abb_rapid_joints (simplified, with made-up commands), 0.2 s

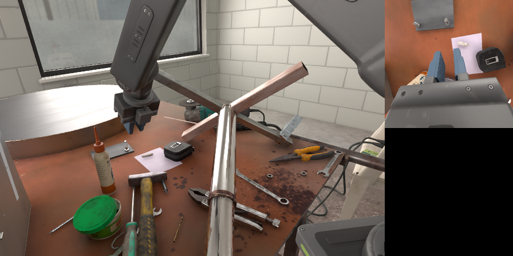R joints -41 43 94 -21 13 28, 481 338 903, 44 27 -86, 53 -85 0, 20. Camera -97 231 1133, 91 -8 -40, -11 -99 -4
MoveAbsJ [-41.0,43.4,93.7,-20.8,13.1,28.4], v10, fine, tool0;
g_MoveTo 19.9;

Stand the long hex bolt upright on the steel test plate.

MoveAbsJ [-41.2,41.9,95.4,-21.3,13.0,29.1], v50, fine, tool0;
